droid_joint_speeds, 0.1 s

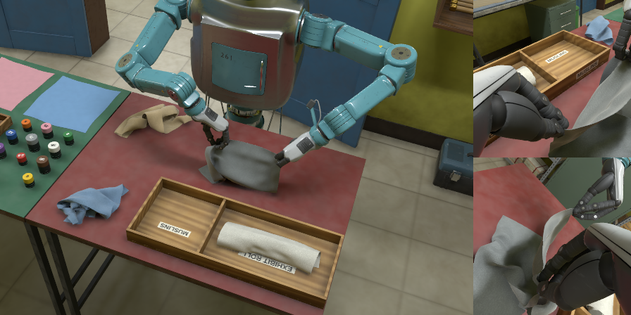R joints 78 14 -58 87 80 -79 -27, 508 36 901, 0 0 -100, 0 100 0, 0, tips 16 42 123, 21 56 124, 4 57 124. L joints 119 69 -119 105 122 -39 7, 504 239 904, -27 -48 -84, -92 38 8, 0, tips 12 -45 124, 22 -47 125, 4 -50 126. Torso joints 212. Base. Camera 1644 384 2025, -69 -17 -70, -29 95 6

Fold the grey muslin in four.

[-0.15, 0.15, -0.02, 0.25, -0.07, 0.04, 0.16, 1.00, 0.000, 0.000, 0.000, 0.000, 0.000, 0.000, 0.000, 0.000, 0.000, -0.09, 0.14, 0.02, 0.28, -0.16, 0.17, -0.28, 1.00, 0.000, 0.000, 0.000, 0.000, 0.000, 0.000, 0.000, 0.000, 0.000, 0.000, 0.000, 0.000, 0.00]
